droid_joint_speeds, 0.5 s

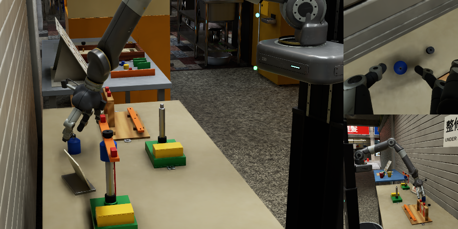R joints 38 65 -10 84 29 9 69, 564 -520 80, 27 -33 -90, -79 -62 0, 74, tips 0 -50 176, 30 125 157, 0 48 178, -30 125 157. Torso joints 883. Base. Camera 1268 1161 714, -52 -80 -31, -84 55 -1

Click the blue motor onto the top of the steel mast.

[0.03, 0.17, 0.05, -0.11, 0.03, -0.07, 0.00, 0.62, 0.000, 0.014, 0.000, 0.000, 0.000, 0.000, 0.000, -0.016, 0.000, 0.000, 0.000, 0.000, 0.000, 0.000, 0.000, 0.000]
